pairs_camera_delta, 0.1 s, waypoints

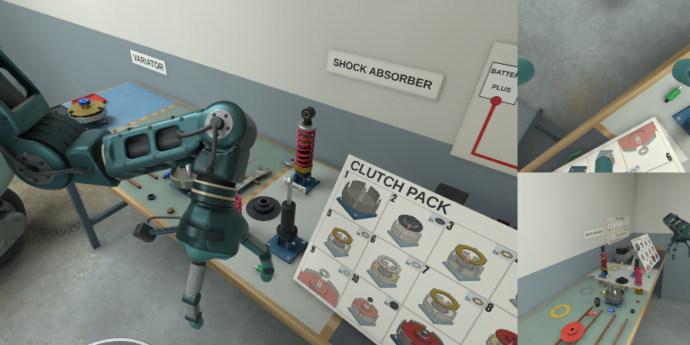R -60 169 534, 3 81 59, 39 -55 74, 127, tips 0 -72 153, 62 36 153, -62 36 153. Base. Camera 1442, 0 -80 -60

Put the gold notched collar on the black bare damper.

position x=-12 y=-46 z=+58 rotation rx=+0.2 ry=-11.2 rz=-9.0 grip=-21 thumb thumb_x=+0 thumb_y=+8 thumb_z=+0 index index_x=-11 index_y=-6 index_z=+0 middle middle_x=+11 middle_y=-6 middle_z=+0 | base forward=+0 left=+0 turn_left=+0.0
